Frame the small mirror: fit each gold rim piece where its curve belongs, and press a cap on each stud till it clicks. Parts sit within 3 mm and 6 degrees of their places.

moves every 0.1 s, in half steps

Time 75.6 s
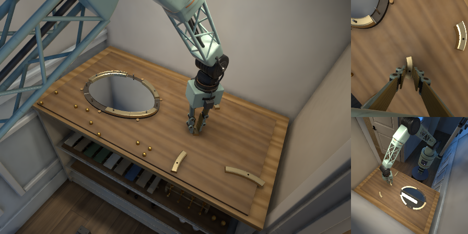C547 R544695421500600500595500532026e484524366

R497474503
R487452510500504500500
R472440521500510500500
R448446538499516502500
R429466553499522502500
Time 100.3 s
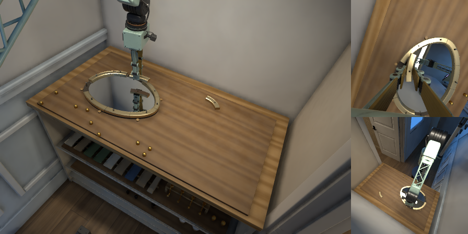C547 R473681489500600498478498403025e436529403

R469512573504524501500
R478516555506518499500
R487518531506512499500
R495516516
hold
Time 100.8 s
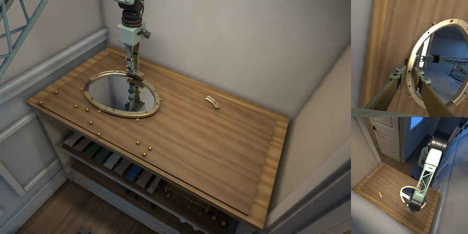C547 R466685505500600499460500408025e432538410

R500504500
R501500498500500500500
hold
hold
R498504499
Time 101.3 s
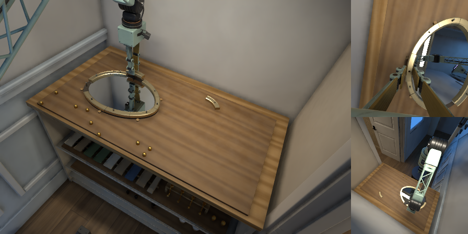C547 R466685504500600500460500408025e433538410

R498508499500502500500
R500510500
R500510500
R500510500
R500510500
